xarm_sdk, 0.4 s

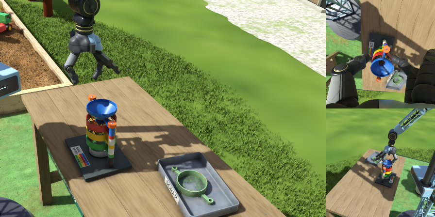R 292 427 1072, 1 1 -100, 32 95 1, 59, tips 0 -42 175, 30 122 160, 0 40 178, -30 124 157. Base. Camera 1096 -392 1652, -41 75 -52, 83 54 12
arm.set_servo_cartesian([292.0, 427.2, 1072.3, 179.6, 0.3, 161.2])
arm.set_gripper_position(328)
arm.move_thumb(0.0, -42.0, 175.5)
arm.move_index(30.3, 121.5, 159.9)
arm.move_middle(0.0, 40.1, 177.8)
arm.move_ring(-30.3, 124.0, 157.4)
base.move(0.0, 0.0, 0.0)

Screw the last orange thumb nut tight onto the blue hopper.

arm.set_servo_cartesian([285.6, 415.1, 1093.1, 180.1, 0.2, 161.1])
arm.set_gripper_position(346)
arm.move_thumb(0.0, -43.8, 175.5)
arm.move_index(30.3, 124.9, 156.7)
arm.move_middle(0.0, 41.8, 177.9)
arm.move_ring(-30.3, 124.9, 156.5)
